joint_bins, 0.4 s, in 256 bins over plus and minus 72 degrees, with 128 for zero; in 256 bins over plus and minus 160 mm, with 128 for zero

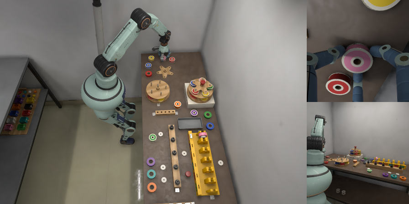R joints -39 41 94 -9 39 -28, 398 336 16, 0 -1 -100, 29 96 -1, 48, tips 0 -33 147, 27 16 147, -28 16 147. Torso joints 270. Base. Camera 242 -947 1290, 3 54 -84, 100 -5 0

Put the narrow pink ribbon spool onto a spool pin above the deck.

128 126 129 128 129 128 55 128 137 124 116 122 123 140 121 123 128 128 128 128
